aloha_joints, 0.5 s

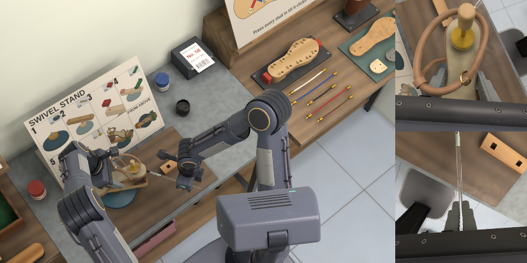R joints -5 34 7 122 -44 37 15, 375 -147 931, 0 -1 -100, 56 -83 1, 5. L joints -11 61 -5 72 15 60 64, 529 13 926, -23 -45 -87, -89 46 0, 51. Torso joints 588. Base. Camera -161 325 2590, 35 -32 -88, -62 -78 4
[-0.199, 1.062, -0.090, 1.262, 0.270, 1.048, 1.123, 0.47, -0.085, 0.599, 0.125, 2.124, -0.764, 0.641, 0.266, 0.04, 0.588, 0.000, 0.000, 0.000]

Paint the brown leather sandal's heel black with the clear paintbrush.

[-0.201, 1.061, -0.090, 1.264, 0.274, 1.043, 1.127, 0.30, -0.476, 0.685, 0.008, 2.147, -0.613, 0.568, 1.048, 0.00, 0.588, 0.000, 0.000, 0.000]
